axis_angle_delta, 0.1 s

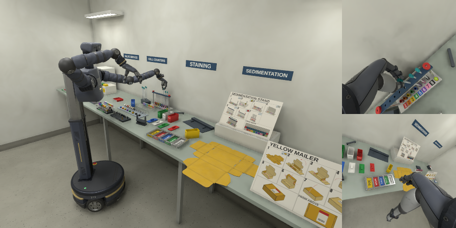R 425 -331 496, 0 0 -100, 100 0 0, 96, tips 15 -12 123, 21 106 124, 4 106 125, -13 107 122, -28 104 102. L 736 439 258, -6 0 -100, -87 -49 6, 5, tips 13 -36 126, 23 -54 125, 5 -57 126, -10 -41 60, -21 -40 54. Base. Camera 512 -1730 777, 14 92 -36, 99 -14 2

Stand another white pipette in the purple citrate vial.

right position: 0.0 0.0 0.0; thumb: 0.0 0.0 0.0
left position: 0.0 -0.1 -1.9; gripper: 0.0; thumb: 0.1 -0.3 -0.1; index: -0.1 0.3 -0.1; middle: 0.0 0.1 0.0; ring: 0.0 0.0 0.0; little: 0.0 0.0 0.0
base: 0.0 0.0 0.0
